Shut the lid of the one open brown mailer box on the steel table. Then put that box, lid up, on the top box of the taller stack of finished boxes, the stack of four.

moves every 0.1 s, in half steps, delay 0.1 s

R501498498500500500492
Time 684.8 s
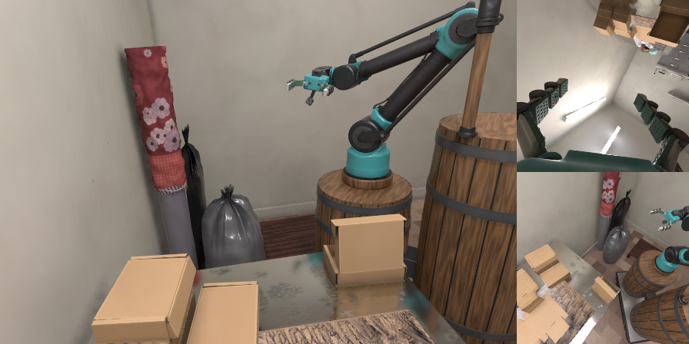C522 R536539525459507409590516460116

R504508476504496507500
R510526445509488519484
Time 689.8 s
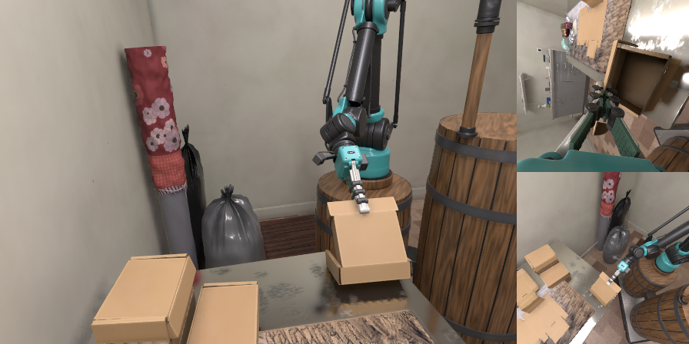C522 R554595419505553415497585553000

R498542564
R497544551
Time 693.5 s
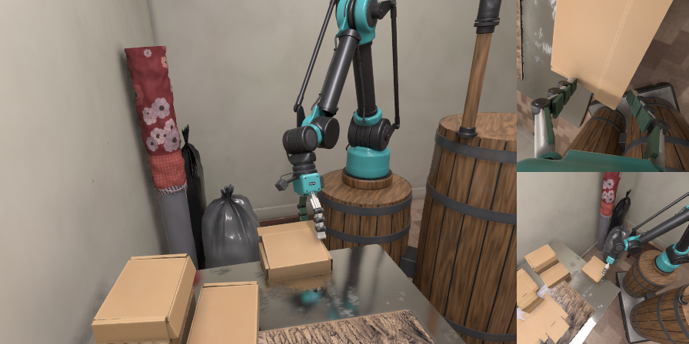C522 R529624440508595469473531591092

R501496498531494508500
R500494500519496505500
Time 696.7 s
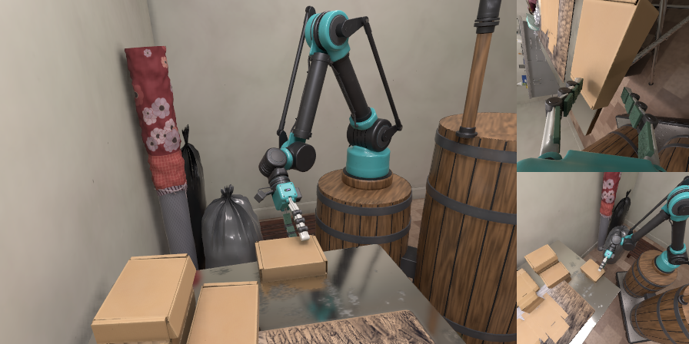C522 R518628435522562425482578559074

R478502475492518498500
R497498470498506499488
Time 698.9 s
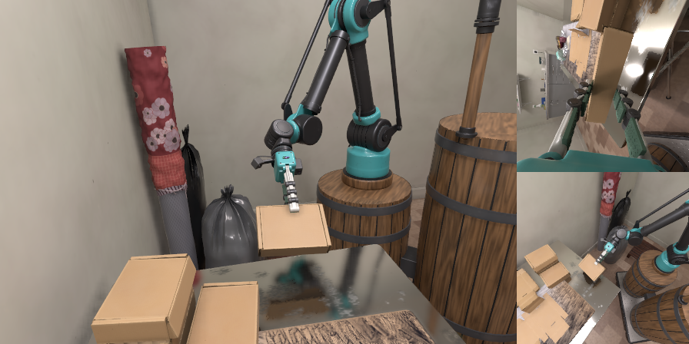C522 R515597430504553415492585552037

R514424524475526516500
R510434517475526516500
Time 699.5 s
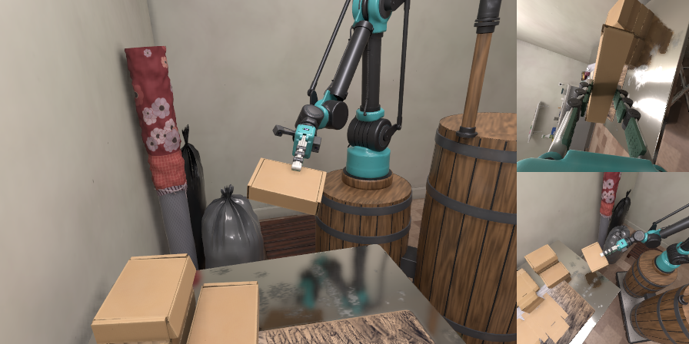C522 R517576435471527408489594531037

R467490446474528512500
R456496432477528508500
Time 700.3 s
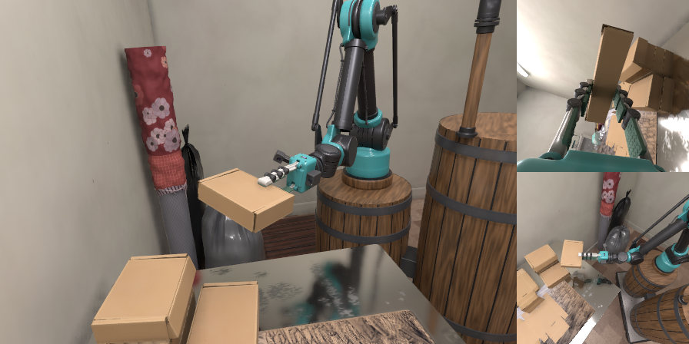C522 R497575404433495426486599506037

R446504413490528497500
R444506413491530496500
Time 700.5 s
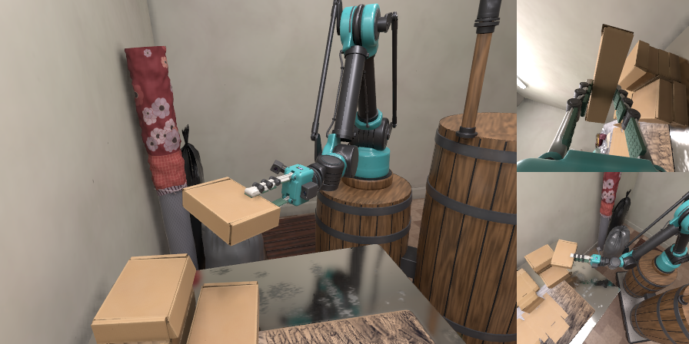C522 R490576394426493434487599503037

R444506413493532494500
R444504415495534495500
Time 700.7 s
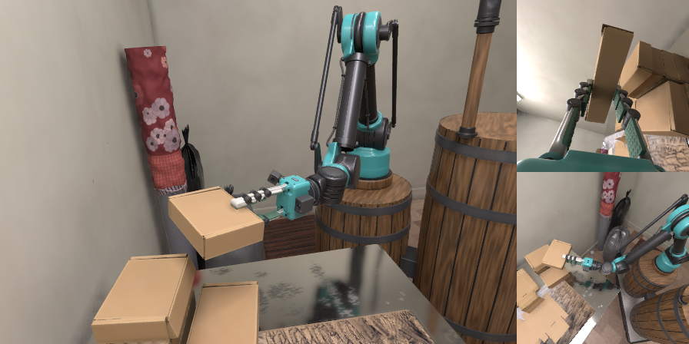C522 R484578384418492443489599501037

R449506420495534495500
R451508427496536493500
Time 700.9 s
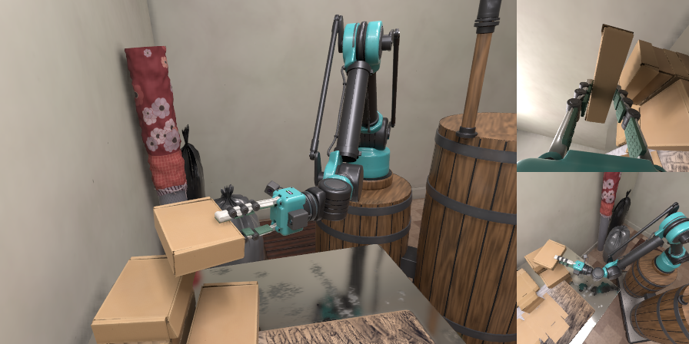C522 R478579374411493454492600501037

R457508437498536491500
R461508451499534489500
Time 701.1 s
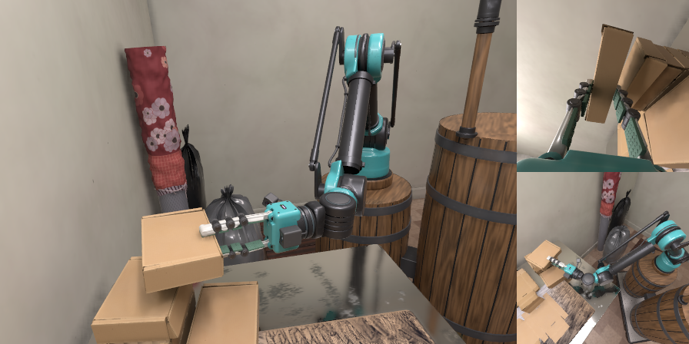C522 R472581366406495467495600500037

R472510466501534490500
R480512480503532490500
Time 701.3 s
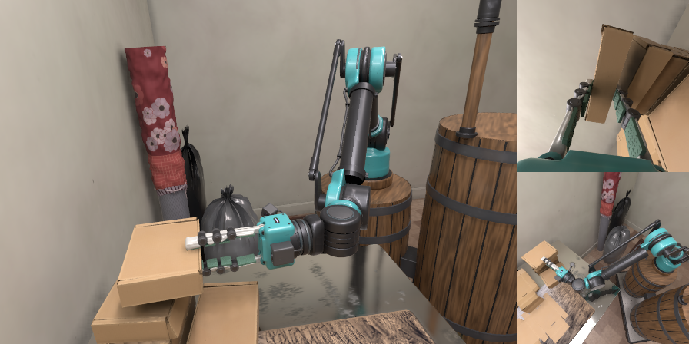C522 R468582360402499480499600500037

R492508492502520494500
R498500499
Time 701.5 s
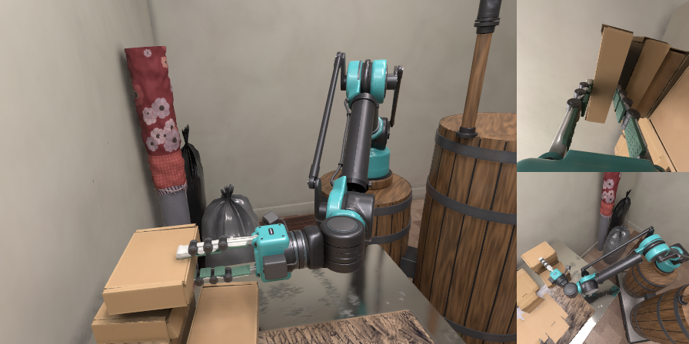C522 R466584357400504493504600501037

hold
hold
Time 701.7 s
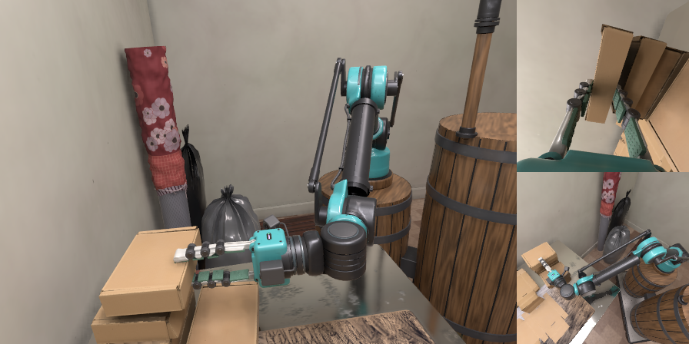C522 R465585357400505496504600501037

hold
hold
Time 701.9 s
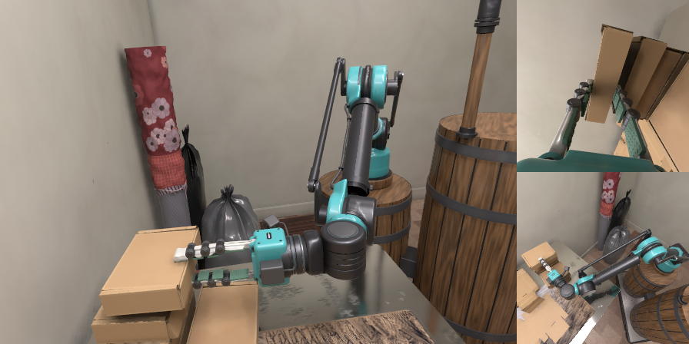C522 R465585357400504496504600501037

hold
R501494502
hold
R502496501
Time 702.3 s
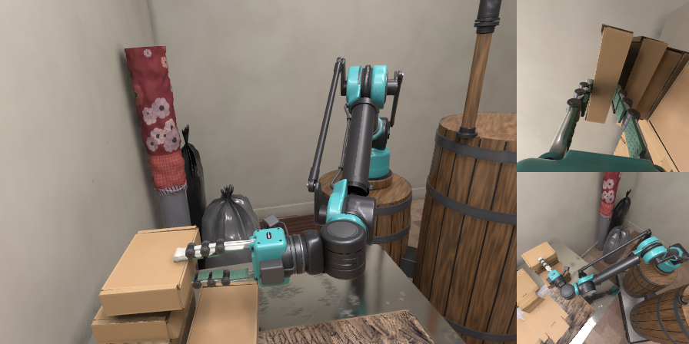C522 R465584357400504496504600501037

hold
hold
R503510505499500502500
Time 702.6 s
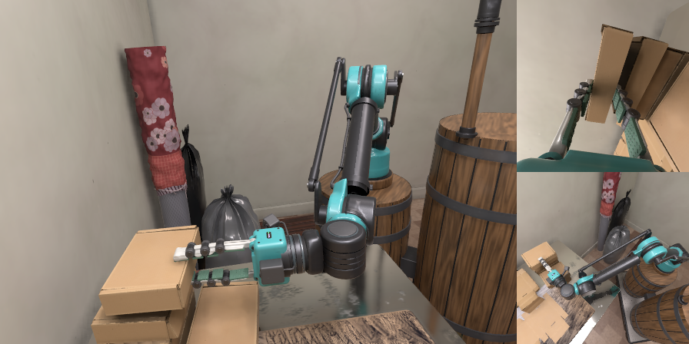C522 R465584357400504496504600501037

R502524507497500503500
R503522505497500503500
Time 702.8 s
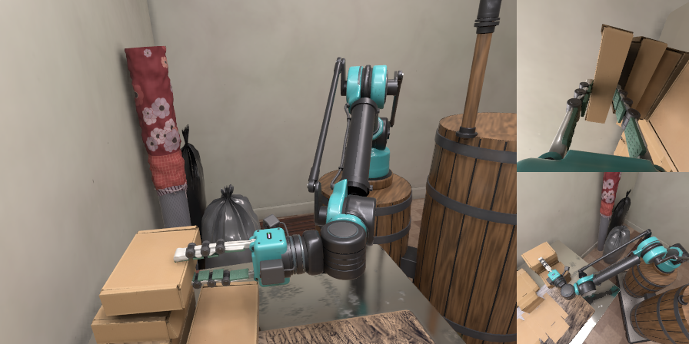C522 R465586357400504496504600501037

R501514502499500502513
R501506502
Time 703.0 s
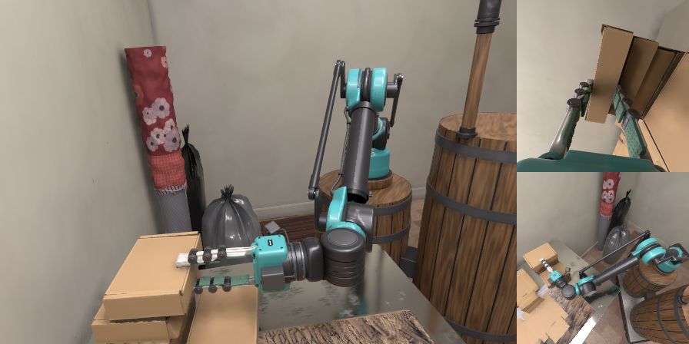C522 R465588358400502496502600500037

hold
hold
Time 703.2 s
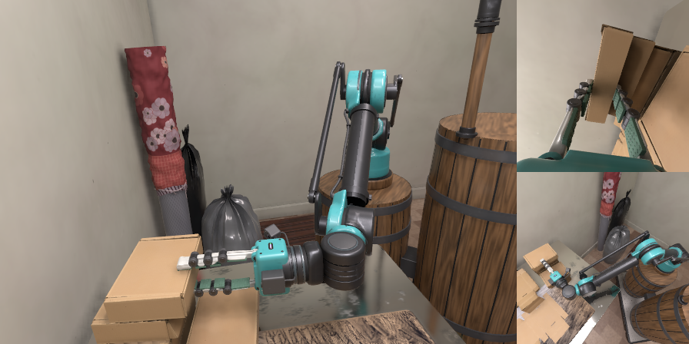C522 R465590358400502495502600500037

hold
hold
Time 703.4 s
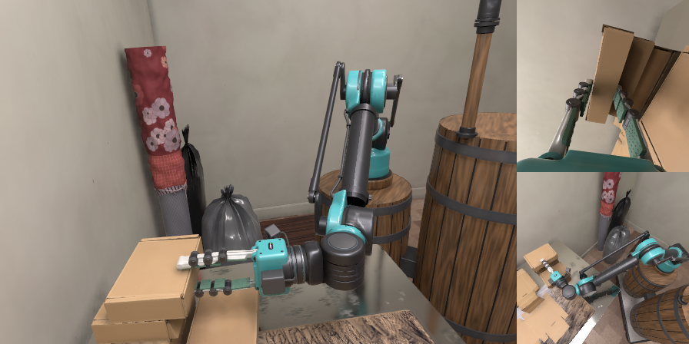C522 R465590358400502496502600500043

R503498503500500500506
R520496511
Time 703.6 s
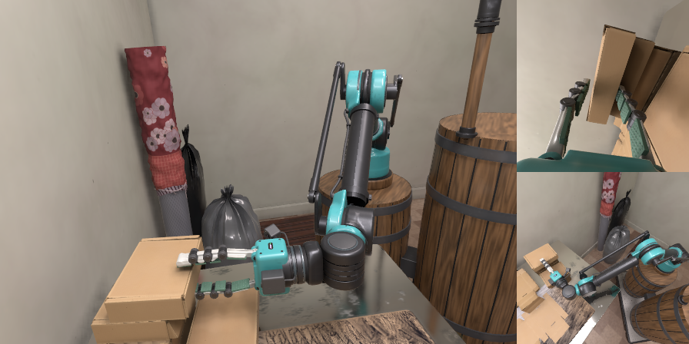C522 R465590358400502496502600500050

R534492519
R535482515
